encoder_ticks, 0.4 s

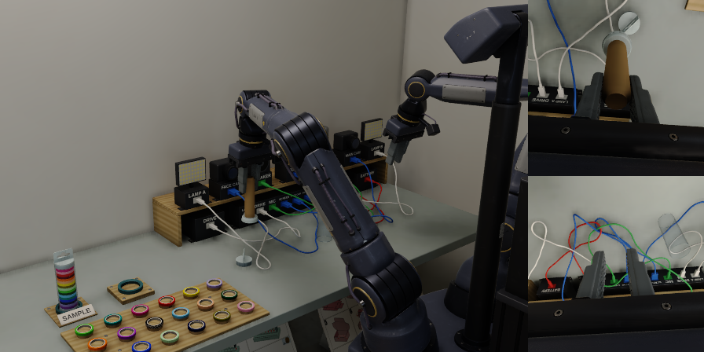R joints -26 -2 -5 100 -26 73 24, 407 -200 1049, 31 0 -95, 0 100 0, 22. L joints -6 31 15 66 -29 84 20, 558 179 1009, 13 0 -99, 0 100 0, 26. Torso joints 397. Base. Camera -702 1105 1593, 74 -58 -34, -61 -79 0
1751,2023,1996,3188,1753,2878,2324,22,1985,2400,2215,2796,1718,2999,2277,26,397,0,0,2048

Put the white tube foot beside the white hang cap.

1751,2023,1996,3189,1754,2879,2324,22,1967,2501,2201,2734,1702,2959,2292,23,397,0,0,2048
